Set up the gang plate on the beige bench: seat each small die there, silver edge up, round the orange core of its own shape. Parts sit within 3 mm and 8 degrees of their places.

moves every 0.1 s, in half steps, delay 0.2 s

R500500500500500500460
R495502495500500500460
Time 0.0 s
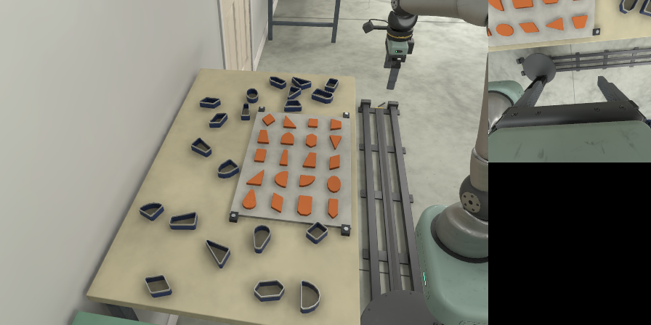C544 R601665512500600500518500598110e622585427

R485506487500500500460
R468512473500502500460
R452518460500504500460
R437524447500504500460
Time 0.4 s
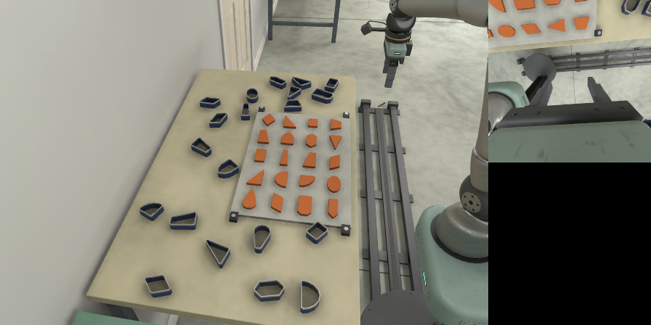C544 R598667509500600500519500598070e622584425

R427526439500504500460
R422528436500504500500
R422530436500504500500
R422530434500504500500
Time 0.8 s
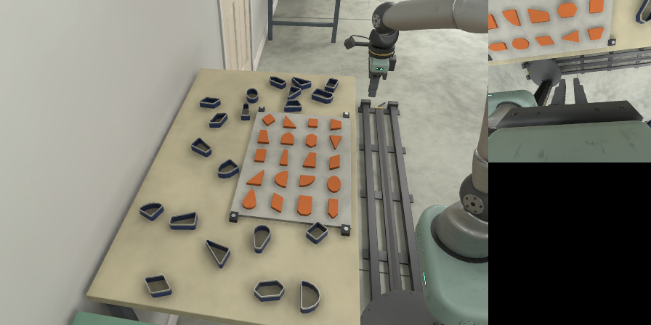C544 R584672498500600500522500598015e621583421

R422528434500504500500
R420528436498504502500
R422530436498504500500
R422530436500506500500
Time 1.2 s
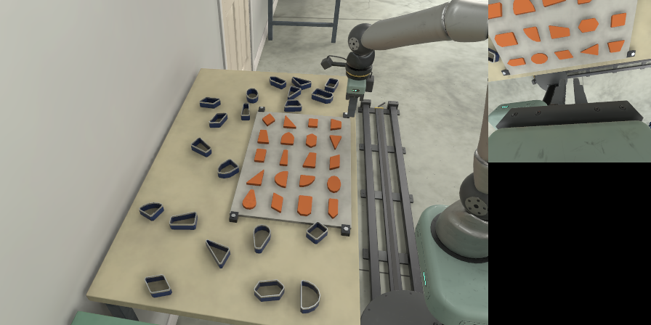C544 R565679482500600500525500597015e618583418

R422530434
R422530434500504502500
R422530436500504500500
R422528436498504500500
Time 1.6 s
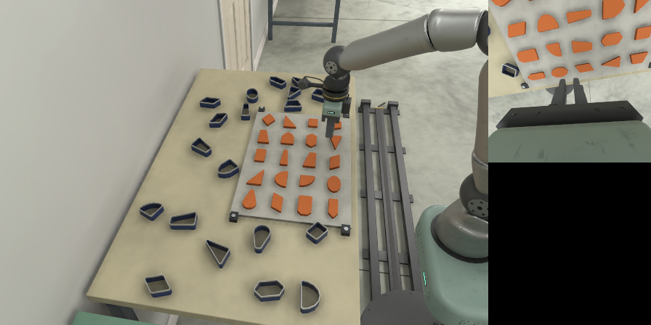C544 R548686467500600500529500596015e611584419

R422528436498504502500
R422530436500504502500
R422530436500504500500
R420530434500504500500
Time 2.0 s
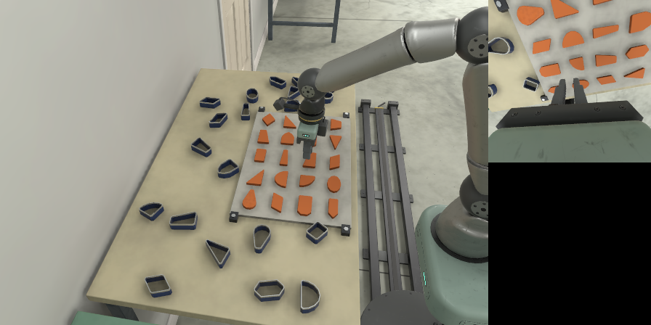C544 R533691454500600500531500595015e604586420

R422530434500504500500
R422530436500506500500
R422530436
R422528436500504502500
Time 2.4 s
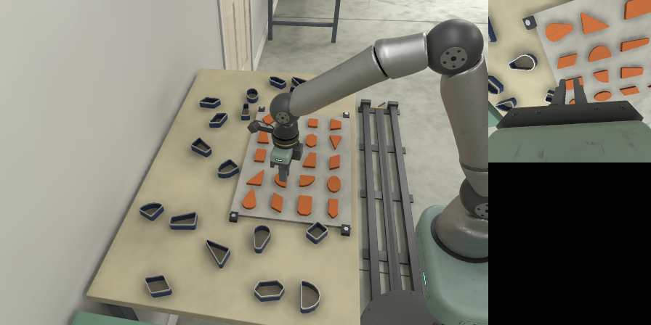C544 R513699438501600500535500594015e587593419

R422528436500504502500
R422530436500504502500
R422530436498504500500
R422528434498504500500
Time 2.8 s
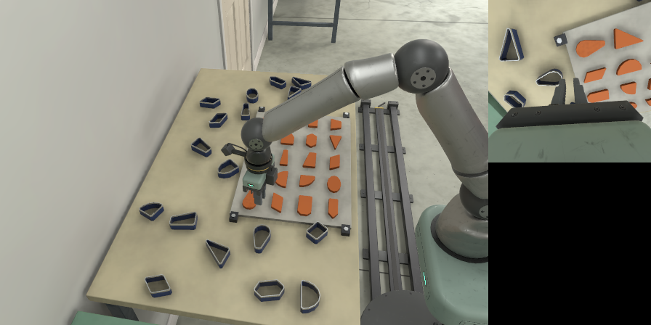C544 R496706423500600500538499592015e573601415

R422530436500506502500
R429528440
R439524449500502500500
R454516462500502500500
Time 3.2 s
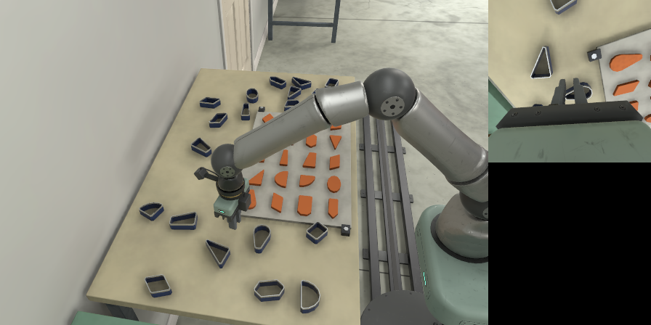C544 R479712409500600500541500591015e560613409

R471508475
R485504487500502502500
hold
R498502498
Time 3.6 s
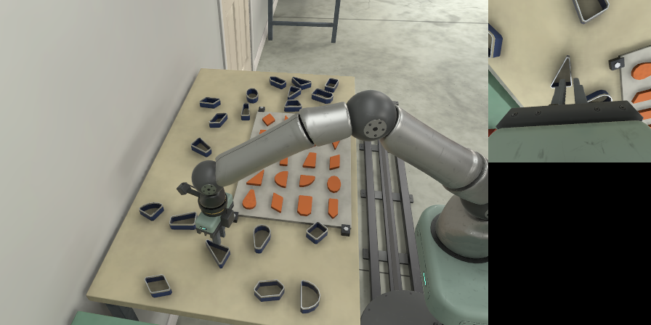C544 R472714403500600500542500591015e555619406

hold
R500502500
hold
hold
R500502502
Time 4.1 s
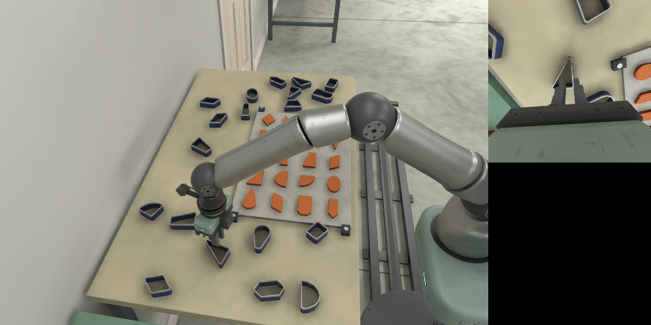C544 R472715403500600500543500590015e554620406

R505516505
R509532506
R507538505
R502532502e492512512
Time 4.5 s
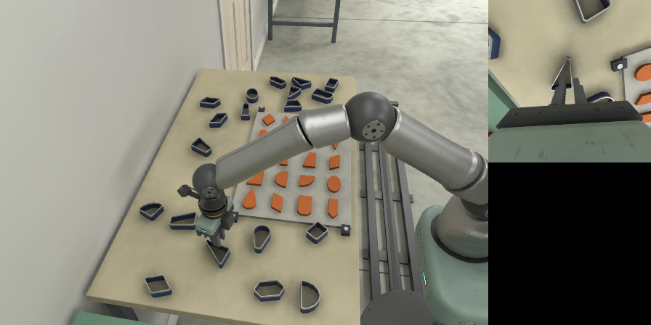C544 R472717403500600500543500590015e554620406

R502524502e494510511
R500518502e496506503
Re498504498
R500502498
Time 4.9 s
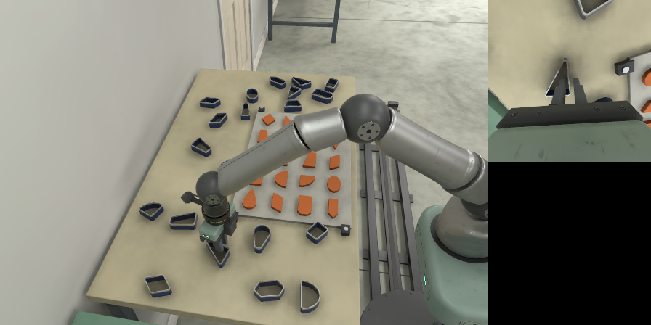C544 R473724404500600500543500590015e553623408

R502500500498500500485
hold
hold
hold
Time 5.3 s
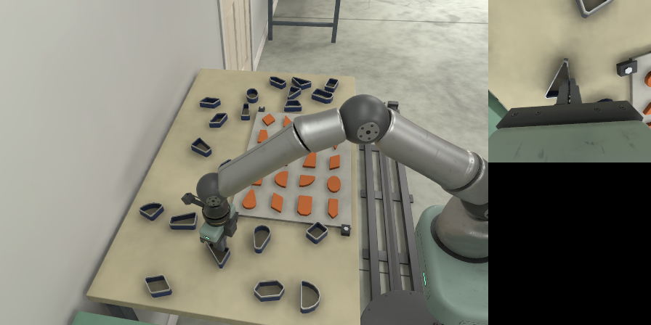C544 R473725404500600500543500590001e553623408

R500496500
R500482500
R500466502
R507454513500506500500
R514452528500516500500
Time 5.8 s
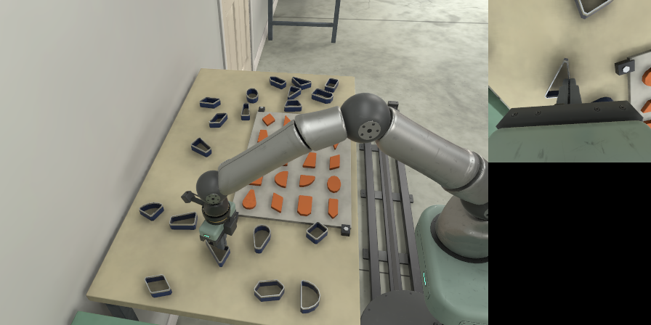C544 R473722404500600500543500590001e553622408

R525466544500528500500
R531486557500534500500
R535498565500538500500
R535500565500538500500
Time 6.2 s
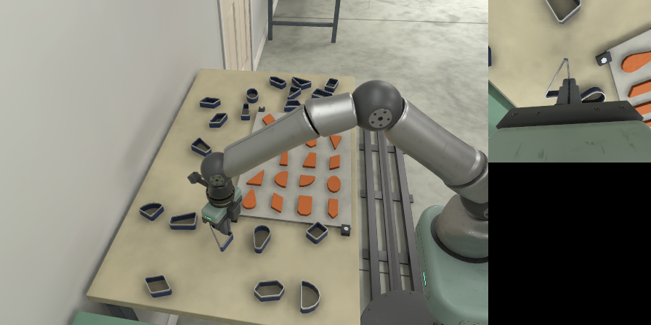C544 R478714413500600500559500581001e559615411

R532500563500538500500
R532500561500538498500
R532498561500538498500
R532498563500538500500
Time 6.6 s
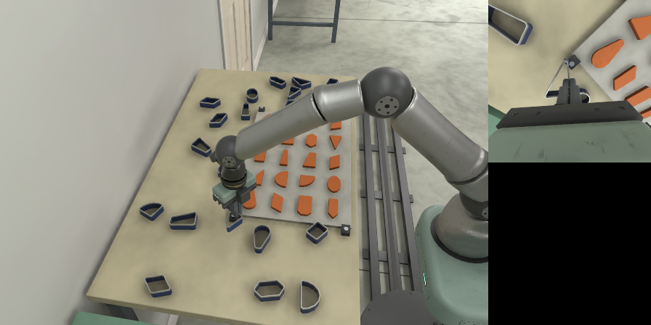C544 R486714427500600500580500560001e563611415

R532500561500538500500
R530500561502540500500
R528500562502538500500
R528500562500538500500
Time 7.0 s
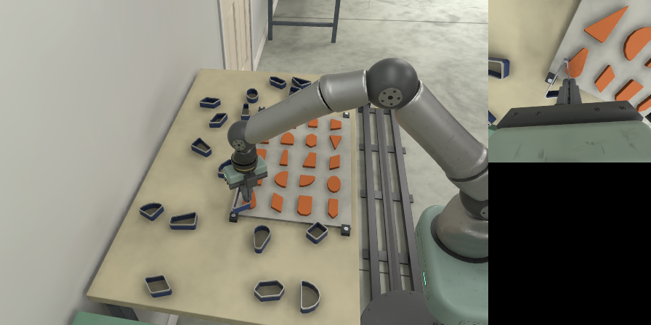C544 R492714441500600500594500533001e566608418

R529500564500538500500
R528498560500538500500
R528498562500538500500
R526502560500536500500
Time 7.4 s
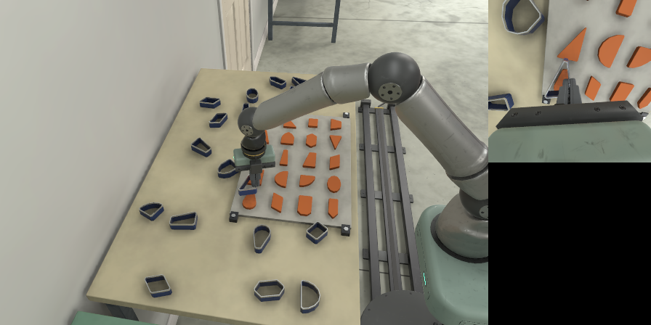C544 R499714454500600500600500504001e568607422

R519510545500528500500
R510516529500518500500
R505516513500508500500
R501510504
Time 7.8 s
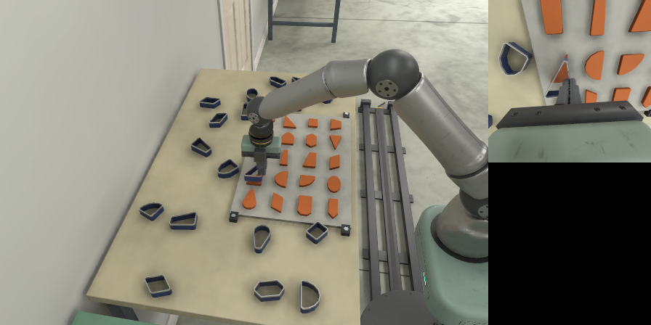C544 R503715464500600500599500484001e569608425

R500504500
hold
hold
hold
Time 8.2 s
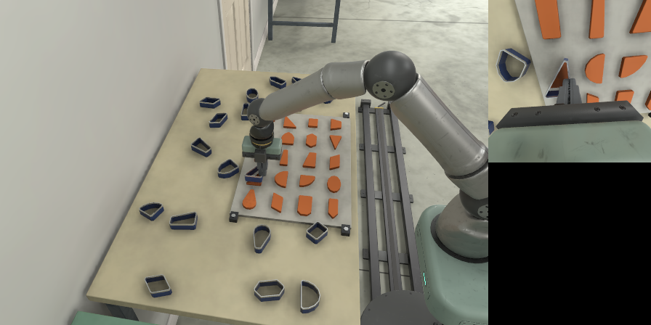C544 R503717465500600500598500482001e568609426

R500506498
R500514498
R498518498
R500516500
R500514500
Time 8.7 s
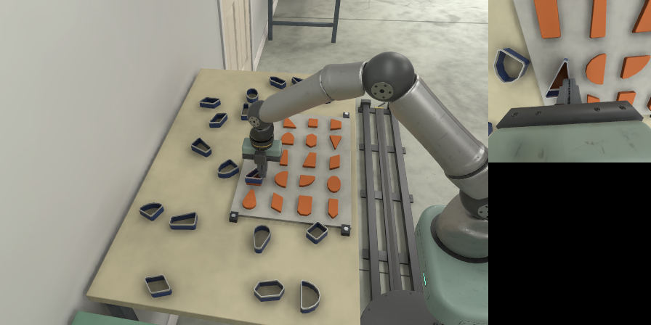C544 R503720465500600500598500482001e567610426

R500510500
R500506500
hold
hold
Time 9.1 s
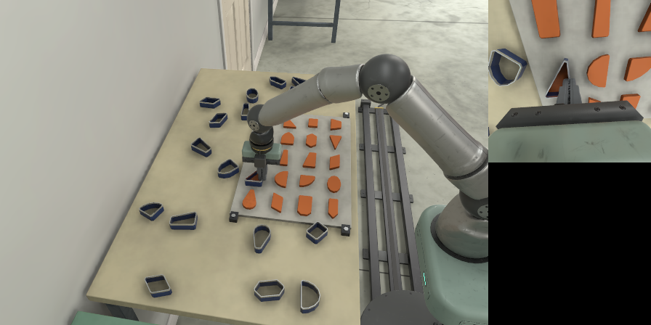C544 R503722465500600500598500482001e566611426

R500502500500500500513
hold
hold
hold
R500488500
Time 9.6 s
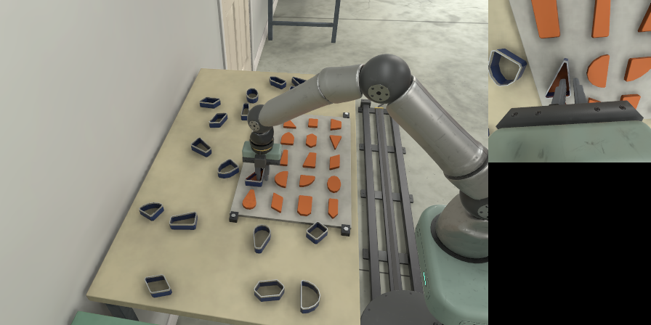C544 R503722465500600500598500482014e566611426

R500468500
R499458494
R499460482500498500500
R495472462500496500500
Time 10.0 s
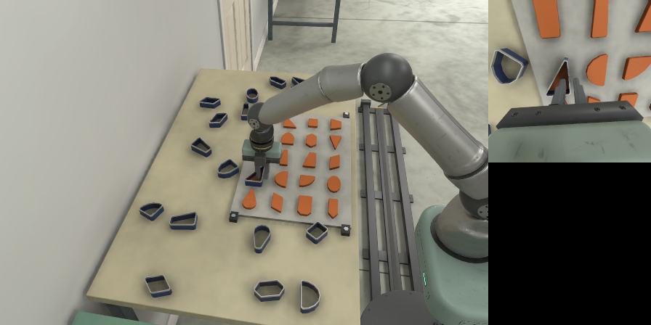C544 R503718465500600500598500482014e568609425

R491486441500492500500
R487498423500490500500
R487500409500488500500
R487500403500488500500
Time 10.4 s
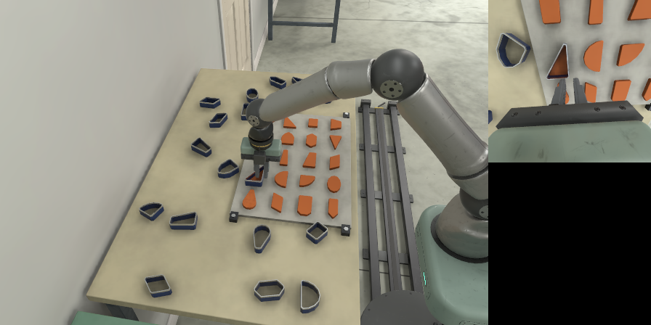C544 R501713455499600500599501486014e570605419

R485500401500488500500
R485500401500488500500
R485500401500488498500
R487502409500488498500
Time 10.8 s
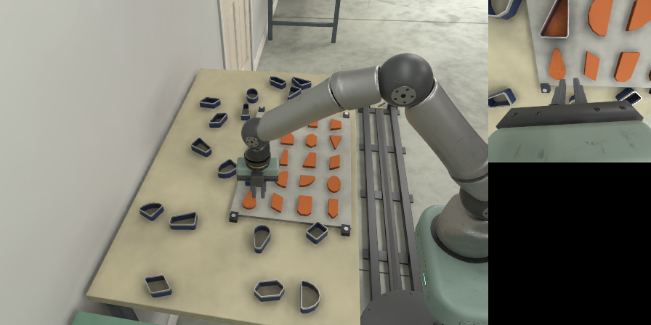C544 R499713436499600500600501494014e570604412

R489506421500490500500
R492512438500492500500
R494516458500494500500
R496518478
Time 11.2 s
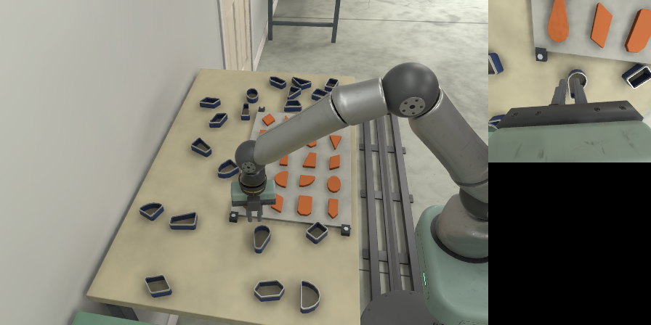C544 R496713416500600500600500503014e569604403

R498514492
R500508498
hold
hold
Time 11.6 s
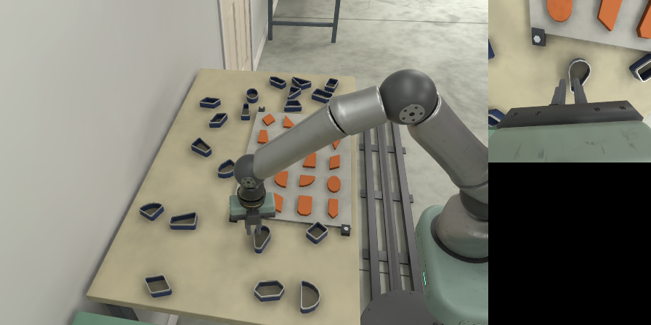C544 R495717410500600500600500506014e568605401

hold
R500518502
R500536500e486514511
R500538500e483514509
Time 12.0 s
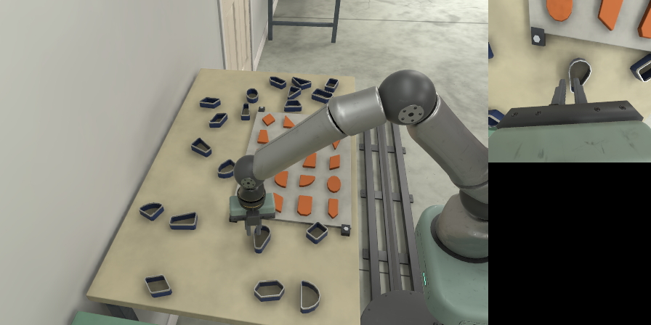C544 R495719410500600500600500505014e567606401

R500526500
R500512500
hold
hold
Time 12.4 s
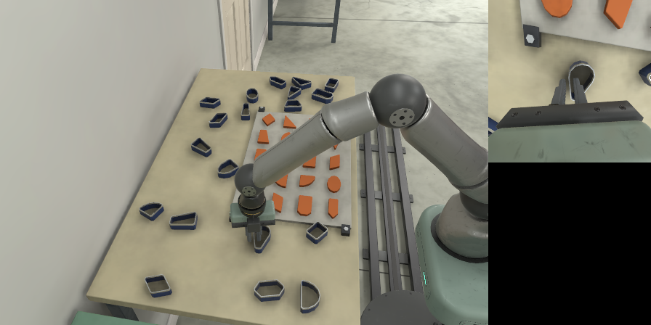C544 R495725410500600500600500506014e564608402

R500500500500500500486
hold
hold
hold
R500490500
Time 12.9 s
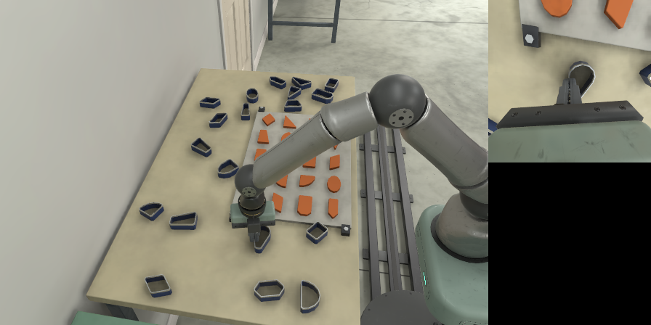C544 R495725410500600500600500506001e564608402

R500474500
R500458502500496500500
R498450502500488500500
R499452504500478500500
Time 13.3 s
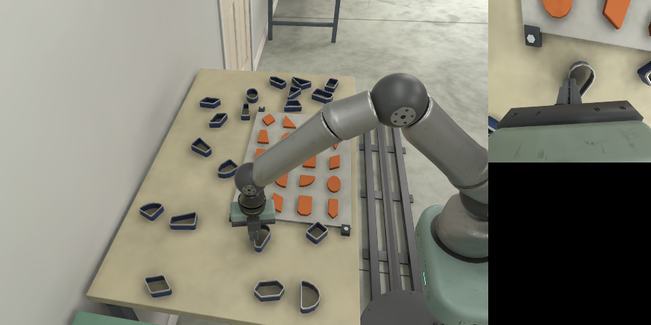C544 R495722410500600500600500506001e565607402

R497462507500470500500
R498476509498464500500
R500492508500462500500
R500498508500462500500
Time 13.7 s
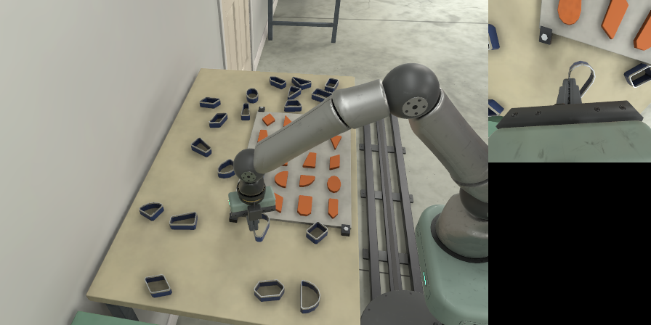C544 R495712411500600500597500524001e570603404

R500500508500462500500
R500500510500462500500
R500500510500464498500
R500500510500464498500
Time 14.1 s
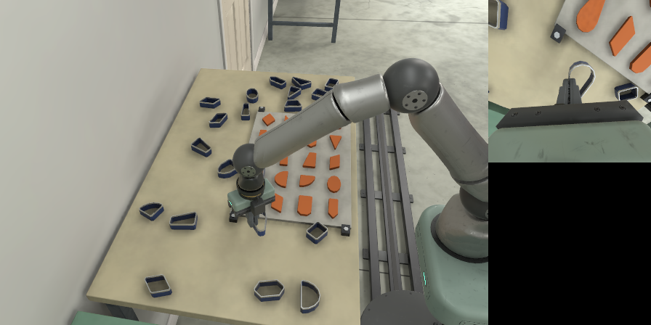C544 R495711413500600500587500549001e570603407

R500500510500462500500
R502500508500462500500
R502500510500462500500
R502500512500462500500
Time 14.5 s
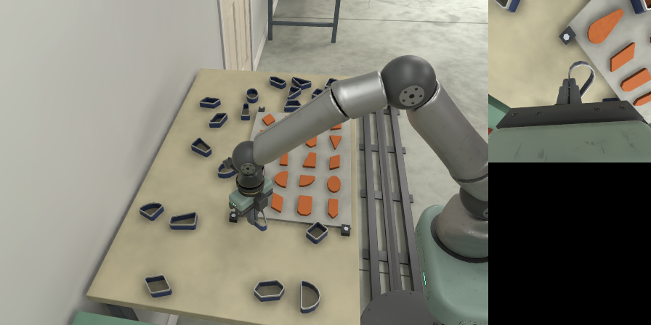C544 R495711415500600500570500572001e570603410

R502498512500464500500
R502498512500464500500
R502500512500462500500
R502500512500462500500
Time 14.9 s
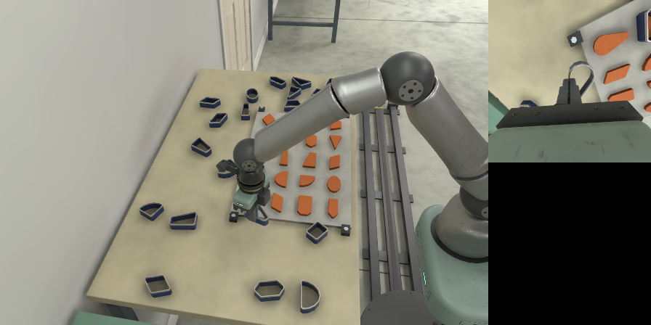C544 R495711417500600500546500589001e571603413

R503500514500464500500
R505500513500462500500
R505500513500462500500
R503500514500462500500
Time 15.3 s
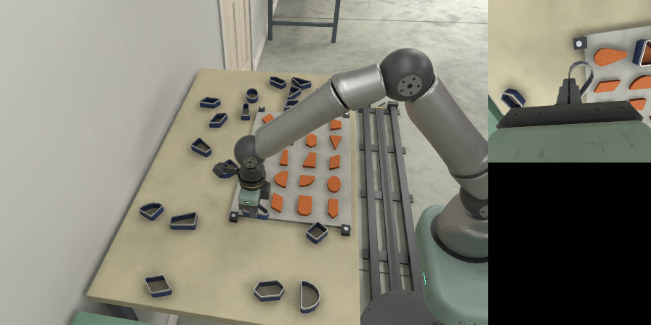C544 R496711420500600500519500598001e571603417

R503500516500464500500
R503500516500464500500
R505500515500462500500
R503500514500462500500
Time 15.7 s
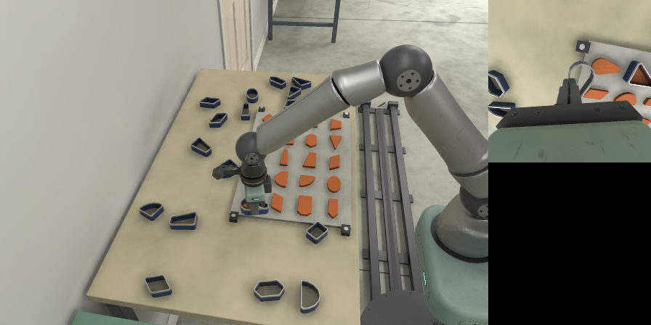C544 R496711424500600500486500599001e573604422

R503498516500462500500
R503498518500464500500
R503500518500464500500
R503500518500462500500
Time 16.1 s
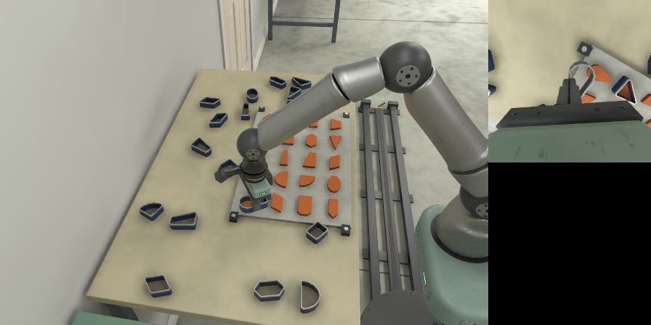C544 R497711427500600500458500591001e574604425

R501500518500462500500
R501498518500462500500
R501500518500462500500
R501500518500462500500
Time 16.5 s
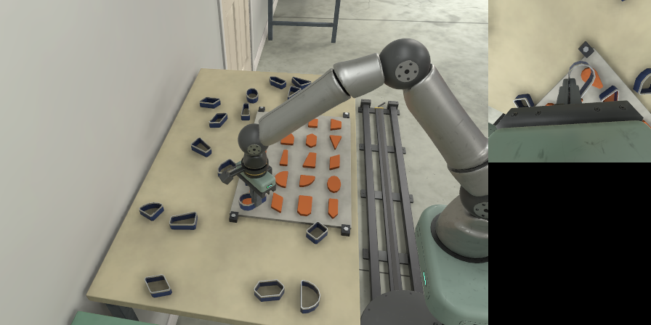C544 R498711431500600500433500575001e574605430

R502500520500464500500
R500500520500464500500
R500500520500462500500
R499500518500462500500
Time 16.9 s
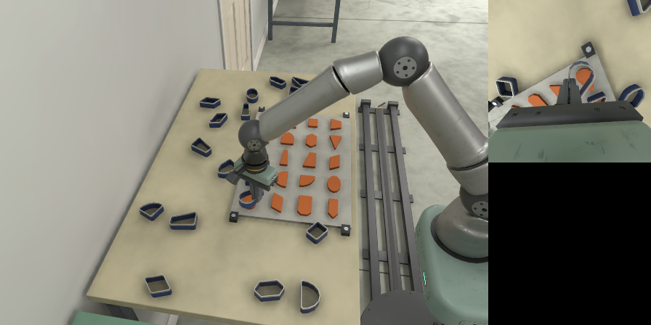C544 R498711436500600500415501552001e575606434

R500498520500462502500
R500498520500464502500
R500500520500464500500e505510526
R498506521502462500500
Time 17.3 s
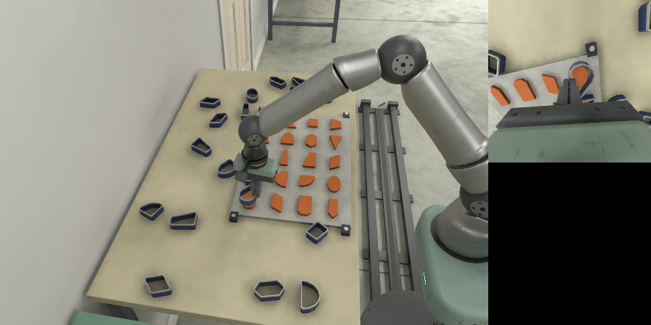C544 R498711439500600500404500529001e576607437

R498512521500462500500
R499518516500468500500
R498524513500478500500
R499522506500488500500
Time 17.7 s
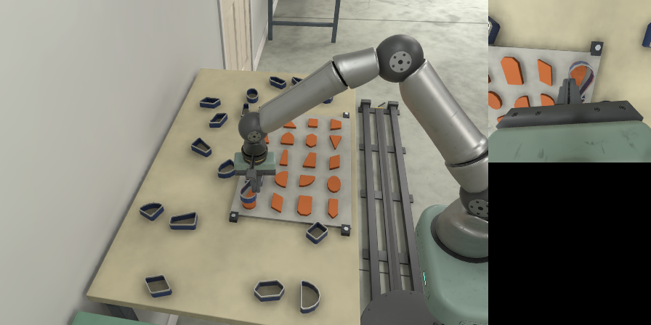C544 R498713444500600500400500497001e576610443

R498514502
R500508500
hold
hold
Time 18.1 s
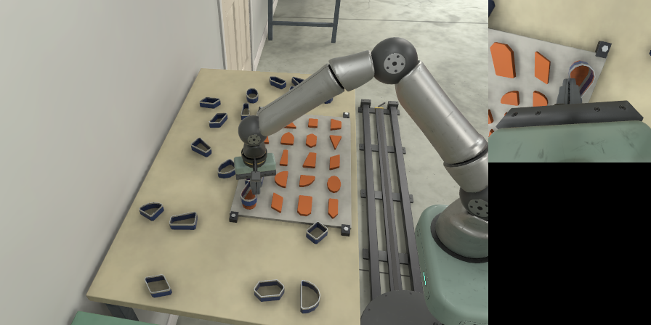C544 R497717446500600500401500489001e575612445

hold
R500506500500498500500
R500514502
R500518502
R500516500
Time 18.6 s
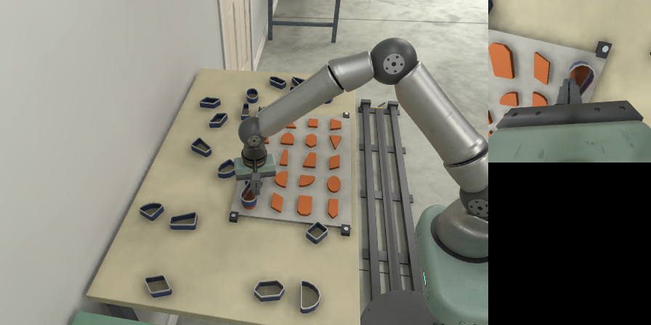C544 R497718446500600500401500488001e574613445

R500514500
R500510500
hold
R500502500
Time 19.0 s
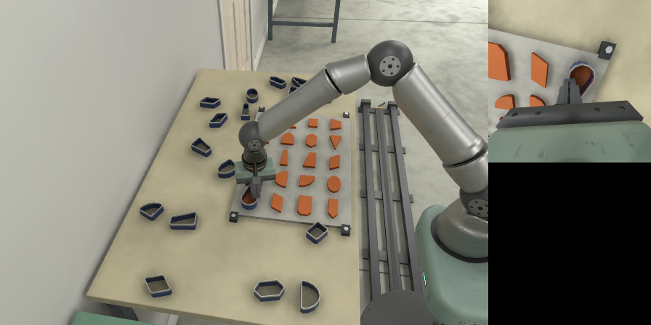C544 R497721446500600500401500488001e573614445

hold
hold
R500502500500500500514
hold
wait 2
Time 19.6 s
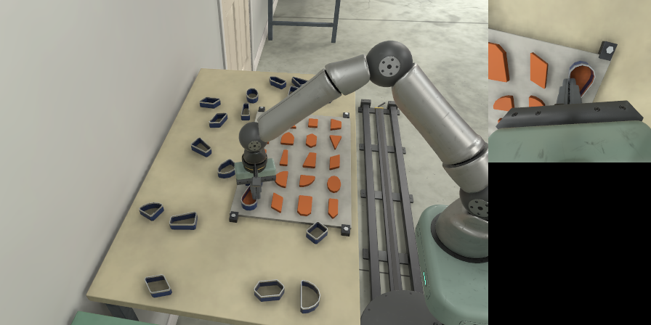C544 R497722446500600500401500488004e573614446

R500488500
R500468500
R496456499
R485460499503496504500
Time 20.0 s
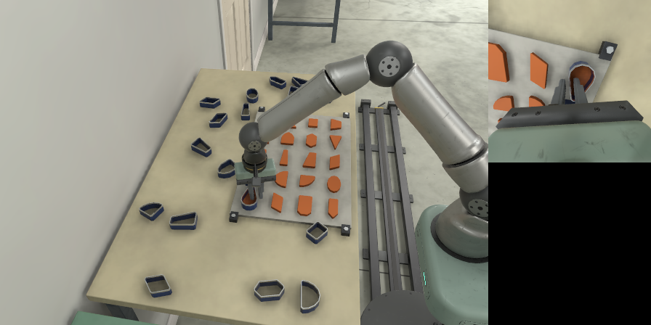C544 R497720446500600500401500488015e574613445

R471470497505492507500
R456484492508488509500
R441496491511482512500
R429500491513480514500
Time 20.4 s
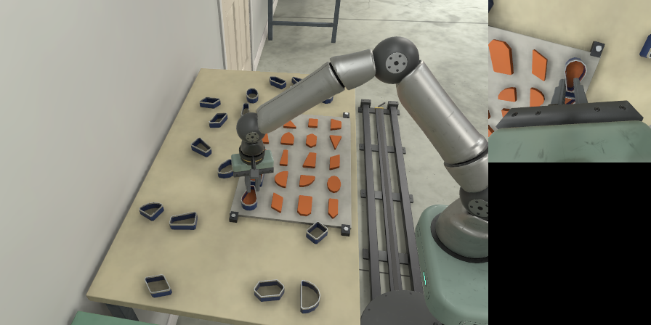C544 R494713446497600502401498485015e575611443

R427496492513480516500
R425498490515478515500
R425496490517478515500
R425498490517478515500
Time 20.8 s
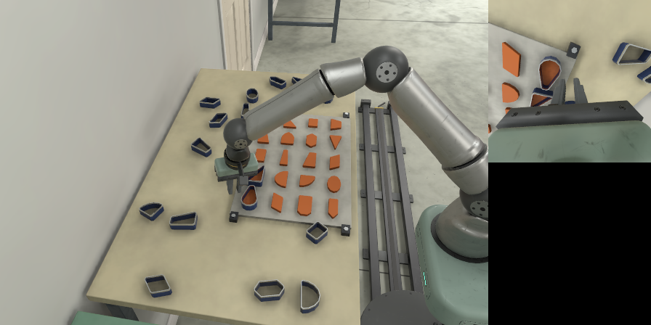C544 R480712443487599509405490471015e569615440

R425498492517478515500
R425498492519480515500
R425498490519480515500
R425498490521480514500
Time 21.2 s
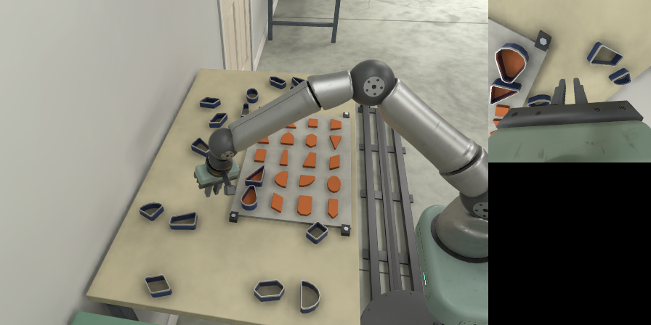C544 R461711441472594520414485451015e559622433

R425498490523482514500
R424498488523482514500
R425498490523480514500
R425500492525482515500
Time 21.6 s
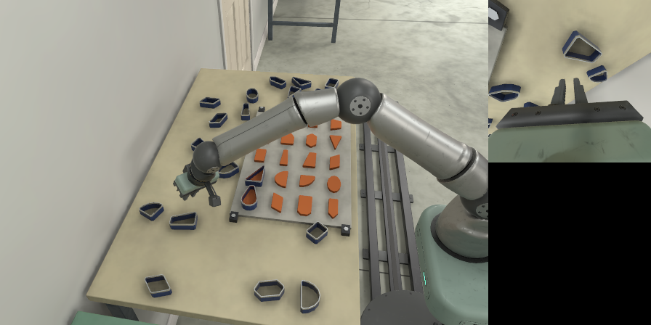C544 R444711439459586529424485437015e551630426

R425500490527484515500
R427500490527484515500
R431502493527484515500
R440506493525486514500
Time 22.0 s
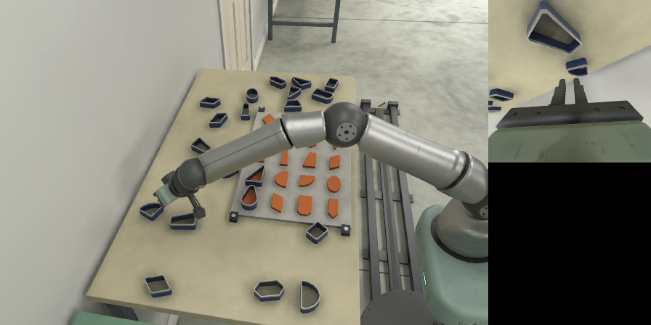C544 R427711436446575538435492425015e544641417

R452512493518490511500
R469516496514494508500
R484516499509498506500
R494512499
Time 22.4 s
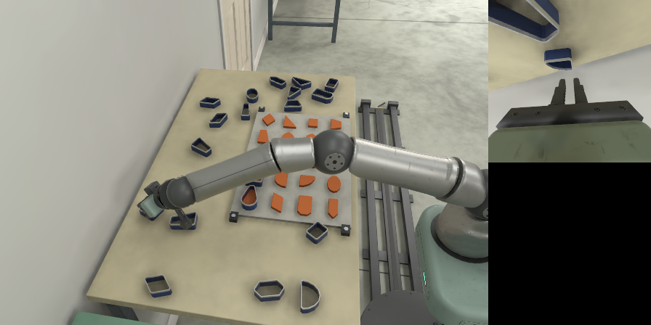C544 R416712435437564544442498418015e540650412

R498508500
hold
hold
hold
